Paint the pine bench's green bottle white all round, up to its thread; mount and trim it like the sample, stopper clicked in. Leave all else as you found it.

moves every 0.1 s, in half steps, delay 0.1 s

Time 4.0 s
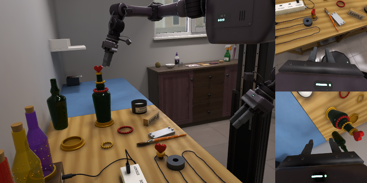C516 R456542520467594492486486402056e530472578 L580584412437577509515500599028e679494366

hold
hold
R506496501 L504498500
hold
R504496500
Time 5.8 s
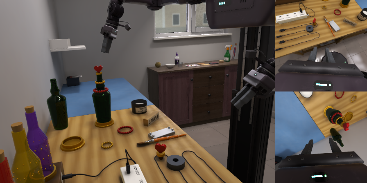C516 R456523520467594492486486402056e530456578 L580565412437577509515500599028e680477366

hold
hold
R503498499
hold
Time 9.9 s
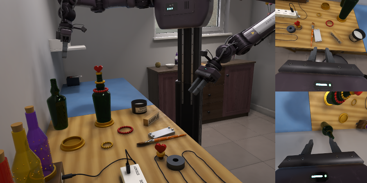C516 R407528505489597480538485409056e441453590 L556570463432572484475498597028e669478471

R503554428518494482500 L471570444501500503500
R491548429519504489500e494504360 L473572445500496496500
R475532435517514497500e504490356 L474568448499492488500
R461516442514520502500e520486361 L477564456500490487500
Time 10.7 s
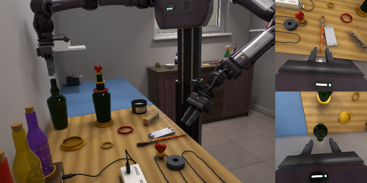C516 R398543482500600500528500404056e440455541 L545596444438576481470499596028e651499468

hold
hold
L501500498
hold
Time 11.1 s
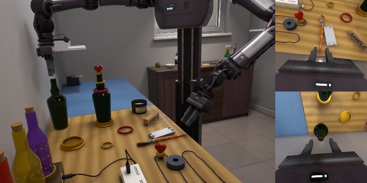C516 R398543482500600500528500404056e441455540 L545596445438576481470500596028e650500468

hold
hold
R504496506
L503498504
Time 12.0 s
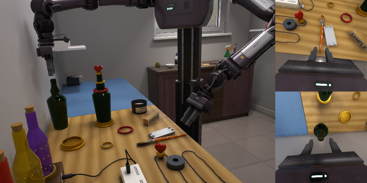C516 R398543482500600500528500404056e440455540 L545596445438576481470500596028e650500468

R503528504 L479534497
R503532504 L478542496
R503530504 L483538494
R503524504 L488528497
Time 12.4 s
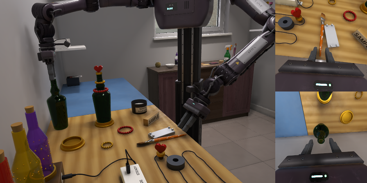C516 R398549482500600500528500404056e441458539 L541603444439577480470500595028e644505469

R505518503 L490520498
R505514503 L494516499
R504508502 L498508499
L500504500
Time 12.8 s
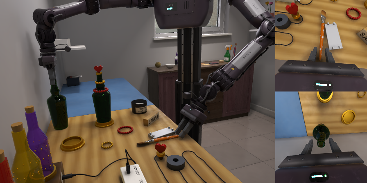C516 R398554483500600500528500404056e441460538 L538608443439576480470500595028e639508469

hold
R504498502501500498460 L502504501501500498472
R504498502501500498460
R502498501500500500460
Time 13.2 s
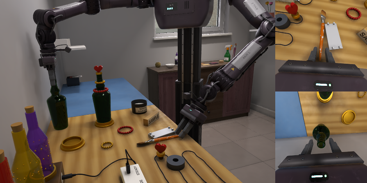C516 R398554483500600500528500404056e442461537 L538608443439577480470500595028e639508469

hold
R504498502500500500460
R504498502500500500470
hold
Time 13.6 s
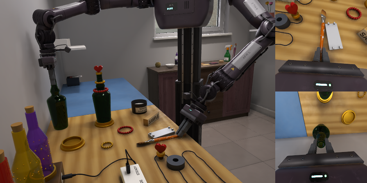C516 R398554482500600500528500404026e442461537 L538608443439577480470500595007e639508469

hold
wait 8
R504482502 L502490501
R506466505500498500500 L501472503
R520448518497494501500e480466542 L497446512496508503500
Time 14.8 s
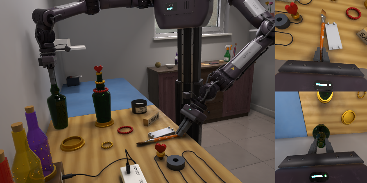C516 R398553483501600501528501404027e442460537 L538607443439577481470500595007e639508469

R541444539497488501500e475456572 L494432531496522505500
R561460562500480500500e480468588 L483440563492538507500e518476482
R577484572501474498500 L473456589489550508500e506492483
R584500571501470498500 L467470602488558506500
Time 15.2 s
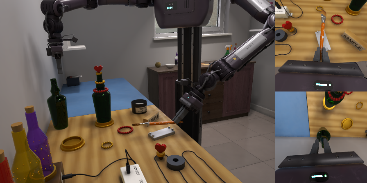C516 R408544492500600500539500408009e437452554 L535595453434574490490504599007e644502466

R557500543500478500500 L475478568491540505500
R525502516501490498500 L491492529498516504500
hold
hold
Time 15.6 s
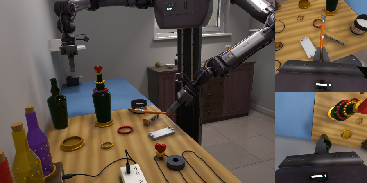C516 R417544500500600500551499414000e437452568 L530591465431572503513509599007e644501464

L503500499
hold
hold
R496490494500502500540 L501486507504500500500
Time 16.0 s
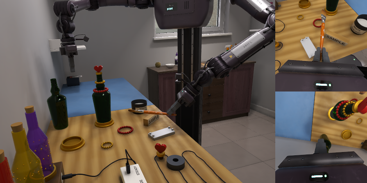C516 R417544500501600500551500414000e437452567 L531592464431572503513509599007e644501464

R486486482501504498540 L499476517509502500500
R466488464502510496540e502488435 L491476542516502499500e500496496
R447494448504518497540e507488406 L481482573522504500500e486510502
R435492440502524501540e513496398 L476490593523506498500
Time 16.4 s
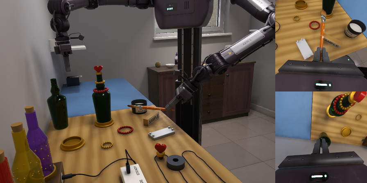C516 R411542494503600501546499411013e437451561 L529587471431572511515499599007e644501463

R438496448498528504535 L475494599521506497500
R455500465497522505500 L476494602515506496500
R475506484497514505500 L476492602506506496500
R493506497 L476492597495506496500
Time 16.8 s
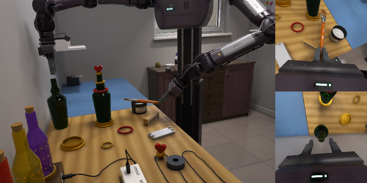C516 R399542484501600500530500404056e440451543 L523586492434572523519486597007e639506466

L476492593487506494500
R504498502 L475494590483506494500
L476498579480506495500
L486516553484504497500
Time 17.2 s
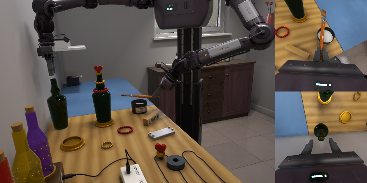C516 R398543484500600500528500404056e440452542 L517585513438576519523494597007e631513470

L495530524
L501532507497500501500
L504526502
L504516502
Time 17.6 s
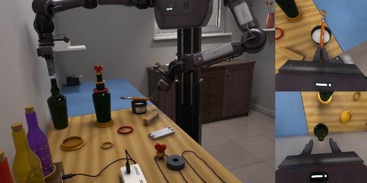C516 R398543483500600500528500404056e440452542 L515591518440578515524500597007e626517474

hold
hold
hold
R504508502
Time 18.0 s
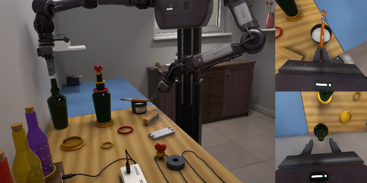C516 R398543484500600500528500404056e440452542 L515592518439578515524500597007e626517475

R505518503
R505526503502500501500
R504530502
R504530502
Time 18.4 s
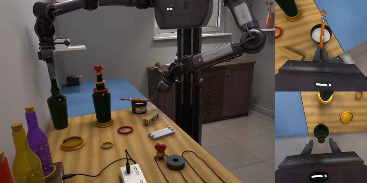C516 R398548484500600500528500404056e440454541 L515592518439578515524500597007e626517475

R504526502
R504518502
R505514503
R504506502
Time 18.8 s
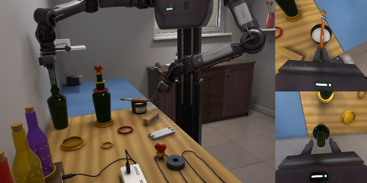C516 R398553484500600500528500404056e441457539 L515592518439578515524500597007e626517475

R504500502
hold
R505498503500500500460
R504498502500500500460
R504498502500500500460
R504498502499500502460
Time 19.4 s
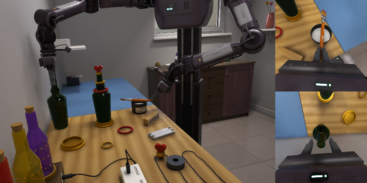C516 R398554484500600500528500404051e441458539 L515592518439578515524500597007e626517475

R505498503499500502463
hold
hold
hold
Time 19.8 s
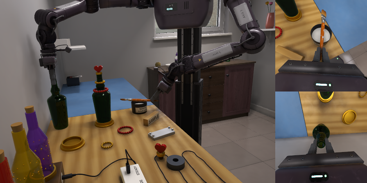C516 R398554484499600500528500404026e441458539 L515592518439578515524500597007e626517475

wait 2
L504498500500500500515
hold
L502500501
L502500501
hold
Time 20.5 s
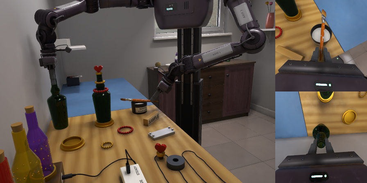C516 R398554484499600500528500404026e441458539 L515592518440578515524500597022e626517475

hold
R504494502 L496498503499500502500
R504490502 L484498506500500504500
R504482502 L472496509501500507500
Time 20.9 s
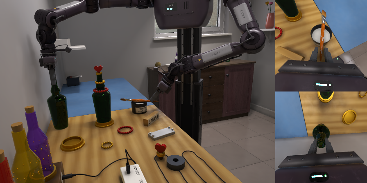C516 R398554484499600500528500404026e441458539 L514592518439578515524500597022e625517475

R504474502 L462496511502500510500
R504474502 L459498512503500512500
R504474502 L456498512503500512500
R506482501500500500500 L459502512502500510500
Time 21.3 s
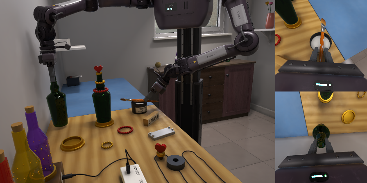C516 R398550484499600500528500404026e441456540 L505592520433573517524500597022e620519477

R506490501 L464508510501500507500
L472516507
L481518507
L489512504
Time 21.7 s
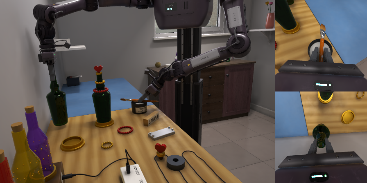C516 R398549484500600500528500404026e440456541 L497595522430570517524500597022e613521480

hold
hold
L504498502501500503478
hold
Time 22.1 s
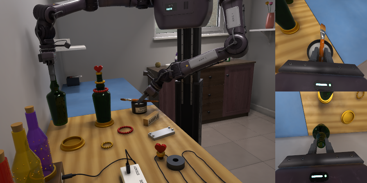C516 R398549484500600500528500404026e440456541 L496596522430570517524500597022e611522481

L504500502500500500500
hold
hold
hold
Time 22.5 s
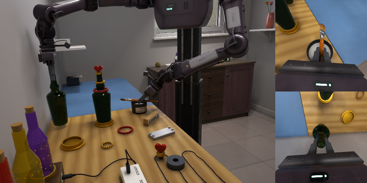C516 R398549484500600500528500404026e440456541 L496596523430569517524500597010e611522481

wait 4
L503500499
hold
R505494503 L505500498
L504500500
hold
R505492503 L504498502
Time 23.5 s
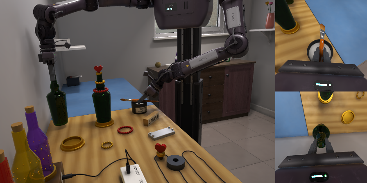C516 R398549484500600500528500404026e440456541 L496596522430569517524500597010e612522481

R507480508500498500500 L504486502
R514468518500494500500 L504470500
R530466543500488500500e483476558 L509454495499506497500
R547470569500482500500e481478591 L519444493501516494500
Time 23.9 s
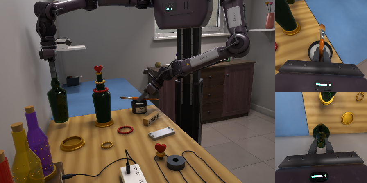C516 R400545486499600500531500405026e439454544 L497592522430570518524500597010e612521480

R560480584500476500500e487488602 L534442485502526487500e503484475
R567492583499472497500e496496598 L544446477501534480500e499466451
R575502580501470498500 L552452469499534475500
R579506571501468498500 L553454463496528471500
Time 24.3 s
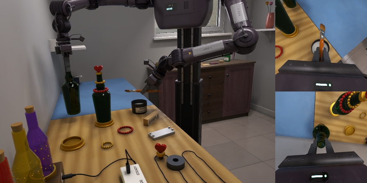C516 R412543504499600500548500413026e437451567 L504580518443577530543497590010e615516471

R587508559501468498500 L554454466493520468500
R593508551501468498500 L553454468492512465500
R599504538500466500500 L547458471491502463500
R604502523500466500500 L535466481490494460500e416466476
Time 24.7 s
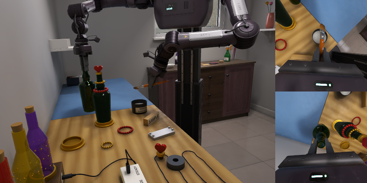C516 R431545516499600500569501427026e439453584 L515570510467589532552489585010e609509461

R607502504501470498500 L507498508491484458500e383464489
R604500490501472498500 L479530530492478461500e366466512
R602496482501474498500 L475538530494482471500e391470519
R594496485501480498500 L484528519495488482500e433476515
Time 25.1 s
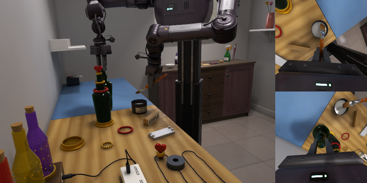C516 R454546516499600500584501445026e439453584 L514572513491597524537481591010e587502460

R576496494500486500500 L498514508499492493500e470488508
R552496503500492500500
R526496506500496500500
hold
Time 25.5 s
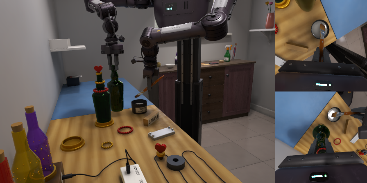C516 R468546514500600500588500453026e437453576 L513575514496597522532480593010e579499461

R499498502 L498500504
hold
hold
hold
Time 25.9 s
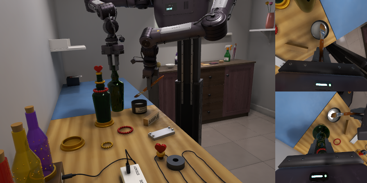C516 R467547515500600500588500453026e438453577 L512575514496597522532480593010e579499462

L507498499
R504494500
R503496499
hold
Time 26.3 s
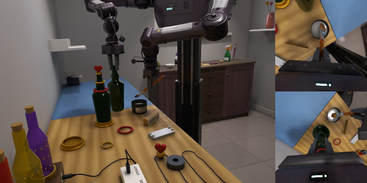C516 R468546514500600500588500453026e437453576 L513575514495597522532480593010e579499461

hold
hold
L504512502e492492498
R503496504500504500500 L504528502e488488497
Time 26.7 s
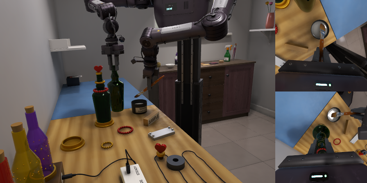C516 R467547514500600500588500453026e437453576 L513575514495597522532480593010e579499462

R501496503501522498500 L502542501e489498504
R501496503500542500500 L502548501498500499500
R502496501500550500500e497496496 L503544499
R504496500500548500500 L502532501499500502500
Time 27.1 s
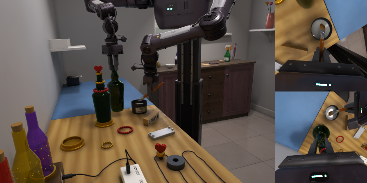C516 R467547515500600500576500435026e438454577 L513585514496598522532481593010e577499462

R504494500500530500500 L506516501502498505500
L507500499504496511500
L510490498507494517500e554514484
L512486497509492524500e577518479
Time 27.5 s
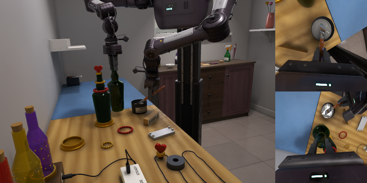C516 R467547514500600500563500423026e438453576 L513588514491597523531481593010e580501462

L514484493510488529500
R504496502 L510478489512488530500
L499470473510486529500
L488464456507484528500
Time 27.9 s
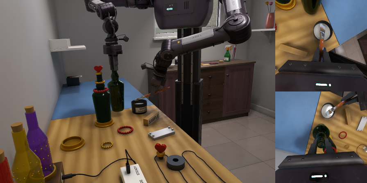C516 R467547514500600500564500423026e438453576 L515584511469590529527479594010e599503457

L473456441505484527500
L461450433504486524500
L447446439505490518500
L436444452503494512500
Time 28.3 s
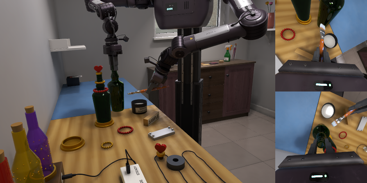C516 R467547515500600500564500423026e438453577 L508574498450582528521480596010e612500452

L431438472503498512500
L435434491502500514500
L457434517502500519500
L480436537505500522500
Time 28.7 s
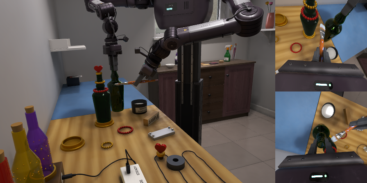C516 R467547514500600500564500423026e438453577 L493560493441575529521480596010e606497450

R506494501499502502500 L498456541505500518500
L502476534503500512500
R503496499500500500500 L501490529503500508500
L500496522
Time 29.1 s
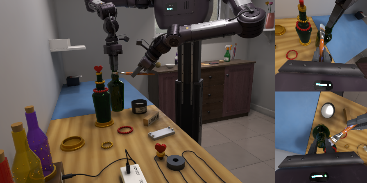C516 R467547514500600500563500422026e438453577 L491552502432567531524479595010e608499452

L500498513
R504496502
L504498506
hold
